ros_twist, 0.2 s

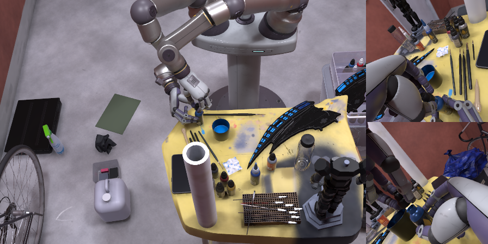R 548 -123 49, 30 92 -25, 95 -30 5, 23, tips 17 30 136, 24 70 138, 5 70 138, -11 28 71. L 551 -117 111, 0 0 -100, -44 -90 0, 16, tips 17 -34 136, 24 -66 137, 6 -68 137, -11 -28 70. Camera 1478 159 1423, -53 -20 -82, -19 98 -11

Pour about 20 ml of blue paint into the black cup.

right_twist: {linear: {x: 0.000, y: 0.000, z: 0.000}, angular: {x: 0.00, y: 0.00, z: 0.00}}
right_gripper: {position: 0.009}
right_thumb: {thumb_x: 0.000, thumb_y: 0.000, thumb_z: 0.000}
right_index: {index_x: 0.000, index_y: 0.000, index_z: 0.000}
right_middle: {middle_x: 0.000, middle_y: 0.000, middle_z: 0.000}
right_ring: {ring_x: 0.000, ring_y: 0.000, ring_z: 0.000}
left_twist: {linear: {x: 0.000, y: 0.000, z: 0.000}, angular: {x: 0.00, y: 0.00, z: 0.00}}
left_gripper: {position: 0.000}
left_thumb: {thumb_x: 0.000, thumb_y: 0.000, thumb_z: 0.000}
left_index: {index_x: 0.000, index_y: 0.000, index_z: 0.000}
left_middle: {middle_x: 0.000, middle_y: 0.000, middle_z: 0.000}
left_ring: {ring_x: 0.000, ring_y: 0.000, ring_z: 0.000}
